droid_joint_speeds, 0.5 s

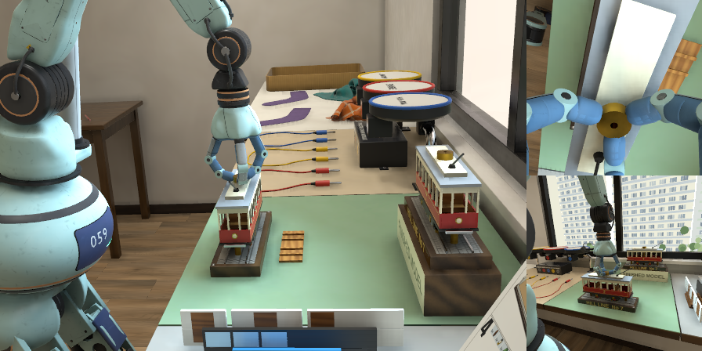R joints -5 14 127 -2 31 14, 364 33 135, 1 0 -100, 99 -13 1, 21, tips 0 -19 131, 16 9 131, -16 9 132. Torso joints 282. Base. Camera 654 -997 478, -22 93 -30, 98 21 -6

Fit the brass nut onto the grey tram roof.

[-0.01, 0.00, 0.00, -0.02, 0.00, 2.21, 0.95, 0.000, 0.000, 0.000, 0.000, 0.000, 0.000, 0.000, 0.000, 0.000, 0.000, 0.000, 0.000, 0.000]
